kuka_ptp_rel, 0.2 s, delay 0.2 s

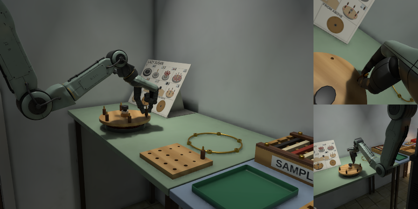R joints 2 11 109 -7 -80 9, 646 -28 87, 6 -2 -100, 97 -22 6, 3, tips 20 39 148, 22 67 151, 8 54 75, -13 52 68. Torso joints 610. Base. Camera -20 -947 380, 60 77 -23, 79 -62 1

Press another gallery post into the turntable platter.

PTP_REL {A1 -0.08, A2 -0.19, A3 -0.04, A4 -0.06, A5 0.22, A6 0.10}
GRIP(0.0)
